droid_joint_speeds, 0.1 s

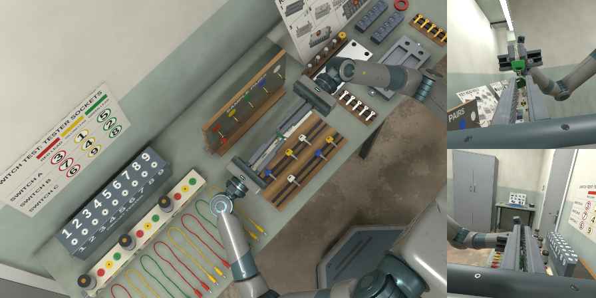R joints 45 28 -38 109 -69 48 137, 568 51 354, 0 100 0, 100 0 0, 6. L joints 27 30 -24 99 138 -60 -75, 567 66 293, -1 -95 30, -100 1 0, 16. Torso joints 748. Base. Camera 185 508 1813, 30 -19 -94, -71 -70 -8

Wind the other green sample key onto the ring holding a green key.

[0.00, 0.00, 0.00, 0.00, 0.00, 0.00, 0.00, 1.00, 0.70, 0.51, -0.51, 0.28, -0.66, -0.04, 0.94, 0.88, 0.000, 0.000, 0.000, 0.00]
